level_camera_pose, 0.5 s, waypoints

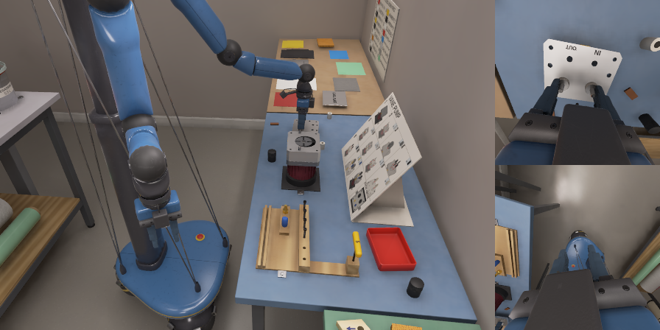R -218 648 600, 0 100 0, -94 0 -35, 40. L 219 775 1384, -1 100 0, -21 0 -98, 66. Base. Camera 1650, -2 59 81, 100 3 0
R446662400500600500406500465040 L555694596499600500479500402066 B500500500

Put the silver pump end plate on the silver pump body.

R445662400500600500406500465040 L553676584500600500426500433056
